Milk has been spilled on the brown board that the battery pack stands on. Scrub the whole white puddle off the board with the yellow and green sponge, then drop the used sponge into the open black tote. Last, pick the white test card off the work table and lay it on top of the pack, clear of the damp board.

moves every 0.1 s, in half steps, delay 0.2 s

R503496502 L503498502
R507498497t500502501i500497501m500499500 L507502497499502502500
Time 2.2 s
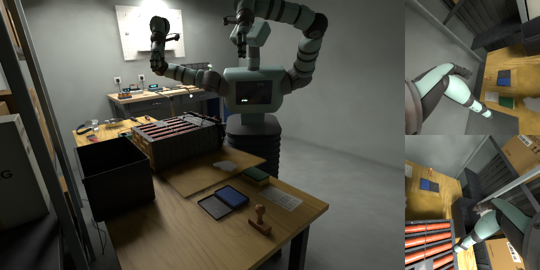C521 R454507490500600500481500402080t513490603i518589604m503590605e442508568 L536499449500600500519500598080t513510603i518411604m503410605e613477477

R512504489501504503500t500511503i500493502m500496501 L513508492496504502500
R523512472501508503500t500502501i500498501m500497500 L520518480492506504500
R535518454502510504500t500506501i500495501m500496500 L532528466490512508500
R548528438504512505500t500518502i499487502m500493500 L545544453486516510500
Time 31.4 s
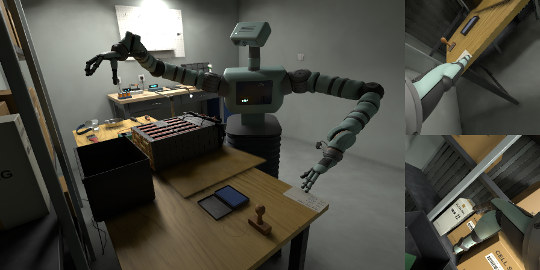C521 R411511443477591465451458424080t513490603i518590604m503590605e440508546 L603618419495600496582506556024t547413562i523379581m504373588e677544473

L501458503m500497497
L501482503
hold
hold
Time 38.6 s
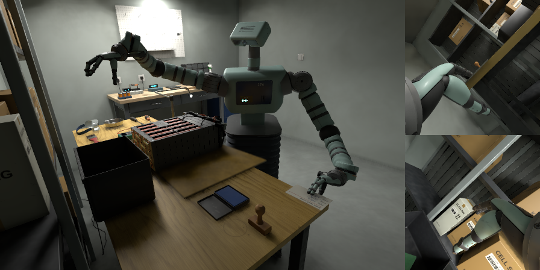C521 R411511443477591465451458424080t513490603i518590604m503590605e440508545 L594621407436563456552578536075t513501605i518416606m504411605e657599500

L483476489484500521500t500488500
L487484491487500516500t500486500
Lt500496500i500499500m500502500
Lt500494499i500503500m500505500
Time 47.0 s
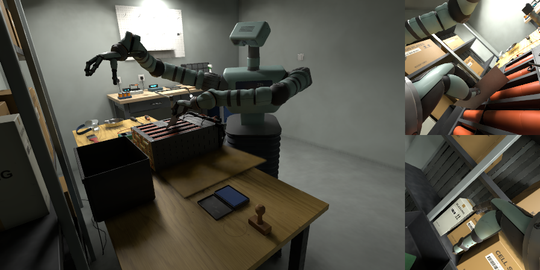C521 R411511443477591465450458424080t513490603i518590604m503590605e440508546 L465564500444581520576559474000t513466604i517456605m504456605e579539470

Lt500502500i500498500m500497500
Lt500503500i500497500m500497500
Lt500509500i500490500m500491500
Li500490500m500491500
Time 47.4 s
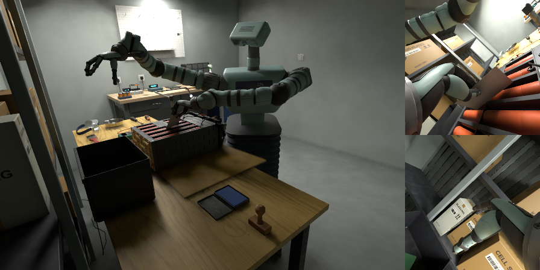C521 R411511443477591465450458424080t513490603i518590604m503590605e440508546 L465564500444581520576559474004t512469604i517453605m504452605e579539470

hold
Lt500503500
Li500498500
hold
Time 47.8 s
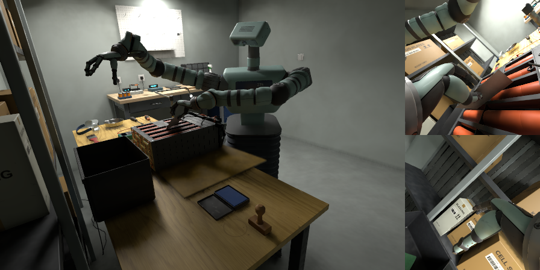C521 R411511443477591465450458424080t513490603i518590604m503590605e440508546 L465564500444581520576559474019t512476604i517445605m504444605e579539470

hold
L506498502
L511502502e502492497
L514506500e506488494
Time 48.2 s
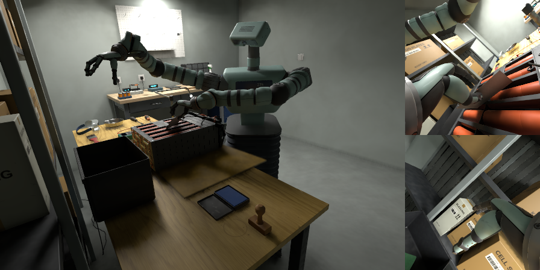C521 R411511443477591465450458424080t513490603i518590604m503590605e440508546 L466564500444581520576559474021t512477604i517443605m504444605e579539470

L516508498e507498493
L516512498e509508494
L517516499e509512494
L517514499e511514495
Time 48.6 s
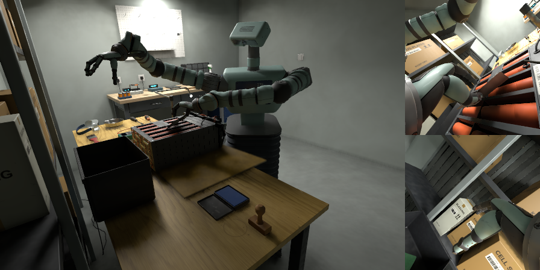C521 R411511443477591465451458424080t513490603i518590604m503590605e440508545 L468567499444581520576559474021t512477604i517443605m504444605e581537468

L520514499e514518493
L528510497e520514487
L536502493e529500481
L543492490e533494479
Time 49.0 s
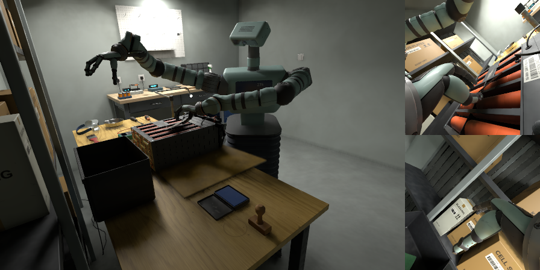C521 R411511443477591465450458424080t513490603i518590604m503590605e440508546 L473571498444581520576559474021t512477604i517443605m504444605e584539466

L544476491t500507500i501494500m500493500e536490478
L539456495t500512500i501489500m500488500e534478481
L531436496t500517500i500484500m500484500e526462486
L524416499t500518500i500483500m500483500e521452490
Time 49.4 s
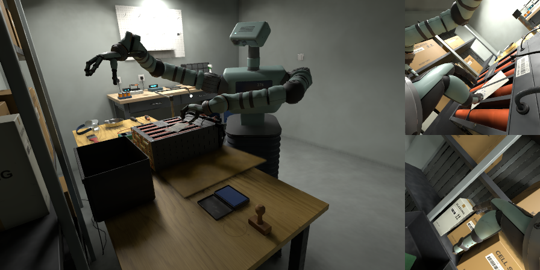C521 R411511443477591465451458424080t513490603i518590604m503590605e440508546 L481564495444581520576559474037t512485604i518435605m504435605e592535461

L518406502t500519500i500482500m500482500e515452495
L513402502t500517499i500485499m500483500e510456499
L511416502i500490499e506464502
L508440503e502482501
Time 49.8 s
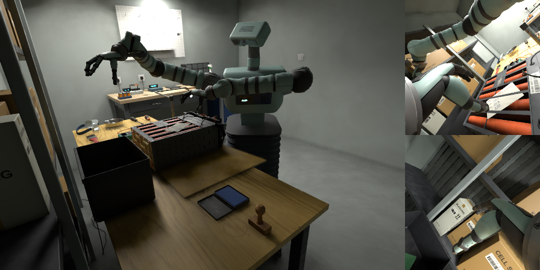C521 R411511443477591465450458424080t513490603i518590604m503590605e440508546 L484547494444581520576559474077t512506604i518415605m504416606e596523460

L506464502e500496500
Le497502501
hold
hold
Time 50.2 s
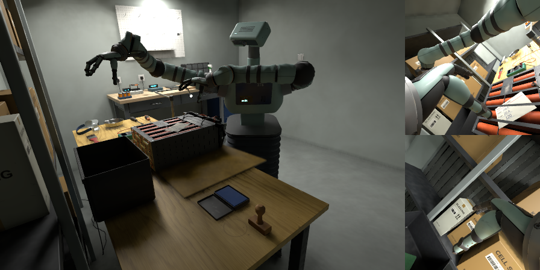C521 R411511443477591465450458424080t513490603i518590604m503590605e440508546 L484538494444581520576559474080t512511603i518413605m504410605e597519460

hold
hold
hold
hold
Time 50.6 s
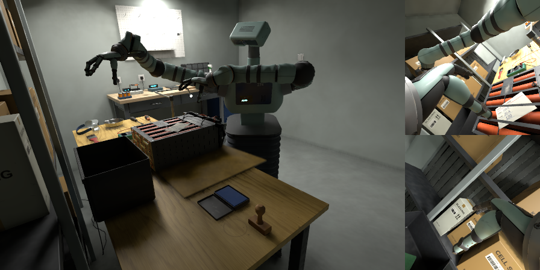C521 R411511443477591465450458424080t513490603i518590604m503590605e440508546 L484538494444581520576559474080t512511603i518413605m504410605e597519460

L502498504
hold
hold
hold
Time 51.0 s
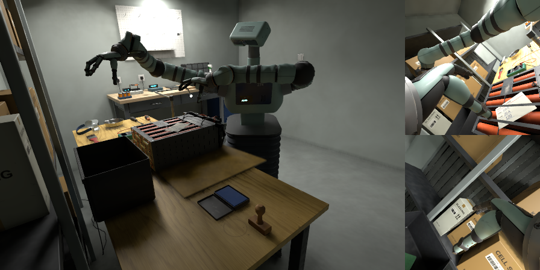C521 R411511443477591465450458424080t513490603i518590604m503590605e440508546 L484539494444581520576559474080t512511603i518413605m504410605e597519460

hold
hold
hold
hold
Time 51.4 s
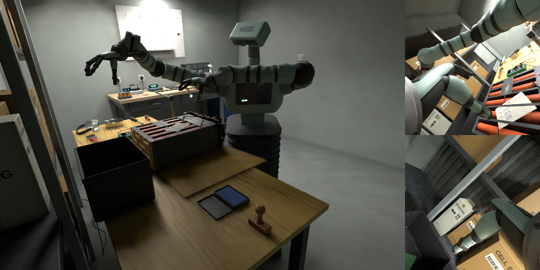C521 R411511443477591465450458424080t513490603i518590604m503590605e440508546 L484539494444581520576559474080t512511603i518413605m504410605e597519460

hold
hold
hold
hold
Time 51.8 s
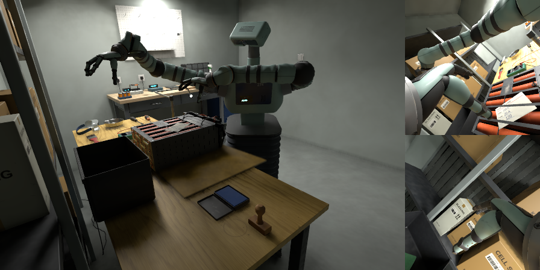C521 R411511443477591465450458424080t513490603i518590604m503590605e440508546 L484539494444581520576559474080t512511603i518413605m504410605e597519460

hold
hold
hold
hold
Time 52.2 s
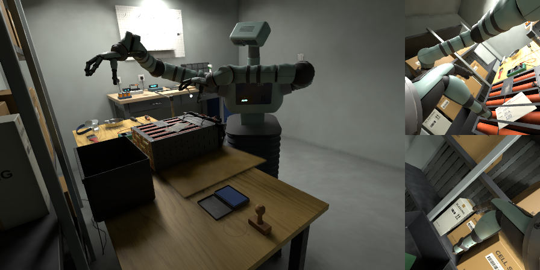C521 R411511443477591465450458424080t513490603i518590604m503590605e440508546 L484539494444581520576559474080t512511603i518413605m504410605e597519460

hold
hold
hold
hold
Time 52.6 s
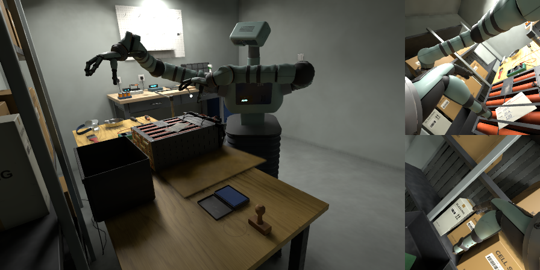C521 R411511443477591465450458424080t513490603i518590604m503590605e440508546 L484539494444581520576559474080t512511603i518413605m504410605e597519460

done
